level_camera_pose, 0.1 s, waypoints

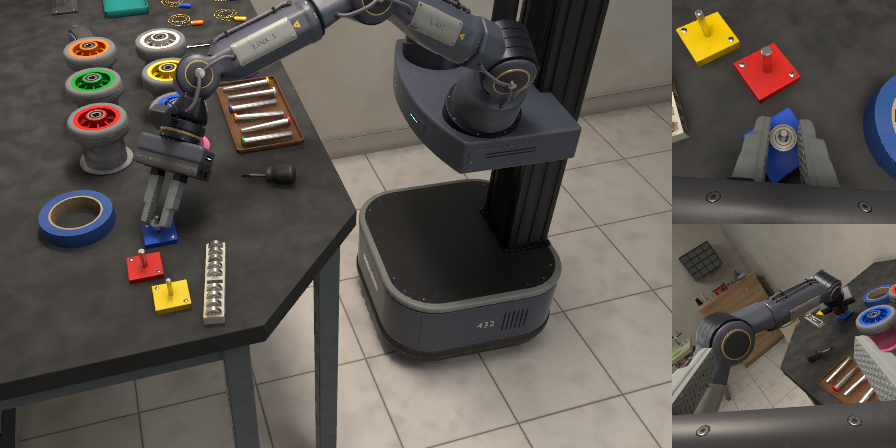R -54 471 1417, -16 7 -98, -89 42 17, 110. L -267 735 856, -26 70 -66, -93 0 36, 21. Camera 772, 1 66 75, 100 -1 0
R487618604484507402411542517110 L433684464474570434407500536021

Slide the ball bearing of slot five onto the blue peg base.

L433687464474571434407500536016
